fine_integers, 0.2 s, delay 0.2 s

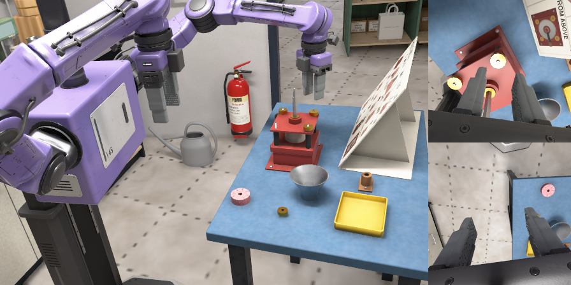R 340 -152 368, 0 0 -100, 0 100 0, 66. L 612 287 201, 0 0 -100, 67 -74 0, 36. Base. Camera 634 -855 710, -24 83 -50, 97 22 -11
33996,-15172,36804,16,31390,-35,6579,61178,28719,20061,29275,11361,-40,3571,0,0,0

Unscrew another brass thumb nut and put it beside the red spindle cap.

33987,-15224,36780,16,31384,-33,6579,61297,29297,13983,30405,8056,17,3571,-2,-1,-4
